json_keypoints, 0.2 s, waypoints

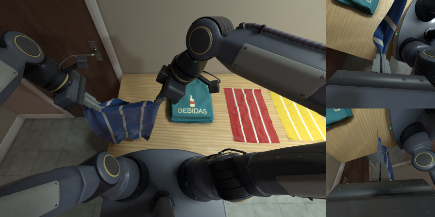R 271 11 1241, 0 43 -90, -98 20 10, 1. L 271 226 1199, 0 -35 -94, -96 -25 9, 3. Base. Head 0 60. Camera 37 0 1591, 50 0 -87, 0 -100 0
{"right": {"points": [270.6, -41.2, 1348.8, 281.0, 8.8, 1239.7, 260.1, 13.1, 1241.8]}, "left": {"points": [270.6, 267.7, 1311.8, 259.6, 223.1, 1200.4, 281.5, 228.6, 1198.3]}, "base": [0.0, 0.0, 0.000], "head": [-0.002, 1.052]}

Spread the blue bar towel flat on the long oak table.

{"right": {"points": [270.9, -40.8, 1349.2, 280.5, 9.3, 1240.2, 261.0, 13.3, 1242.1]}, "left": {"points": [270.2, 265.5, 1305.7, 260.5, 221.2, 1194.2, 279.8, 226.2, 1192.3]}, "base": [0.2, 0.0, 0.000], "head": [0.000, 1.052]}
